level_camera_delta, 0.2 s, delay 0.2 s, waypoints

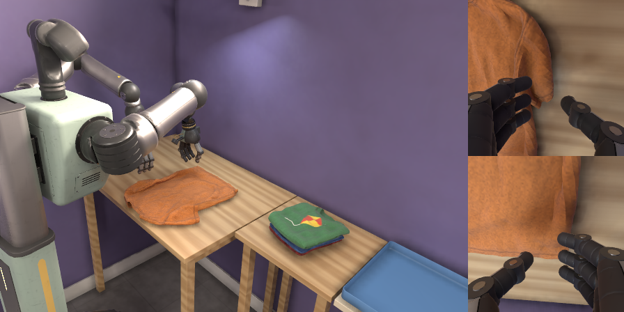R -139 703 1437, 12 99 6, -79 6 62, 29, tips 0 -24 145, 23 22 146, 0 22 147, -23 22 146. L -343 700 1320, 7 100 -6, -68 9 73, 35, tips 0 27 145, 23 -25 147, 0 -25 146, -23 -25 147. Base. Camera 788, 3 43 90, 100 -6 0

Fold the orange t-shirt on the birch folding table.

R500515522502508499498t500500500i500500500m500500500r500499500 L500517496500493500498t500500500i500499500m500501500r500499500 B500500500
